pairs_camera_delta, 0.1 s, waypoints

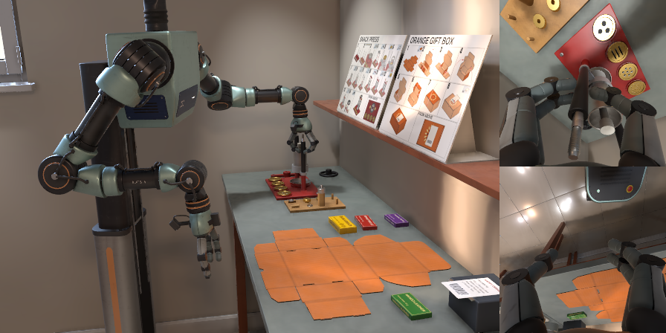R -99 248 1312, 18 96 23, 12 -26 96, 74, tips 0 -46 145, 12 45 147, -12 45 147. L 215 -54 2084, 9 97 22, -84 -4 54, 17, tips 0 18 130, 12 -16 131, -12 -17 131. Base. Camera 645, -4 -97 -25

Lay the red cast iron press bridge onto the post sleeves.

R: position x=+1 y=+0 z=-1 rotation rx=+0.0 ry=+0.4 rz=+0.0 grip=+1 thumb thumb_x=+0 thumb_y=+0 thumb_z=+0 index index_x=+0 index_y=+0 index_z=+0 middle middle_x=+0 middle_y=+0 middle_z=+0 | L: position x=-1 y=-19 z=-4 rotation rx=-0.5 ry=+0.0 rz=+0.0 grip=+2 thumb thumb_x=+0 thumb_y=+2 thumb_z=+0 index index_x=+0 index_y=-2 index_z=+0 middle middle_x=+0 middle_y=-2 middle_z=+0 | base forward=+0 left=+0 turn_left=+0.0
